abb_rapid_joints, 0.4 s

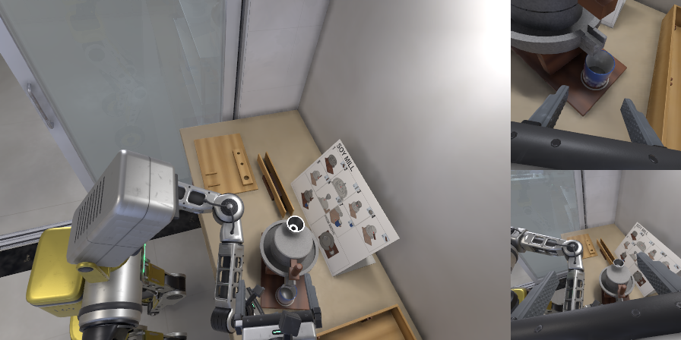R joints 92 47 -28 94 -57 89 -24, 382 -150 568, 16 89 -42, 97 -7 21, 110. L joints 84 -14 -108 85 -134 100 125, 444 -85 107, 68 27 -68, 38 -93 0, 74. Torso joints 419. Base. Camera 259 -297 1162, 17 55 -81, 98 -14 11
T_ROB_R: MoveAbsJ [92.0,46.5,-28.3,94.4,-56.5,89.4,-24.5], vmax, fine, tool0;
T_ROB_R: g_MoveTo 110.0;
T_ROB_L: MoveAbsJ [83.6,-13.9,-108.0,84.5,-133.7,99.9,125.0], vmax, fine, tool0;
T_ROB_L: g_MoveTo 74.1;
Set_torso [419.4];
Set_base [0.0,0.0,0.0];

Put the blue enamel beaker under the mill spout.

T_ROB_L: MoveAbsJ [84.0,-14.1,-107.5,85.0,-133.2,100.7,125.0], vmax, fine, tool0;
Set_base [-0.1,0.0,0.0];
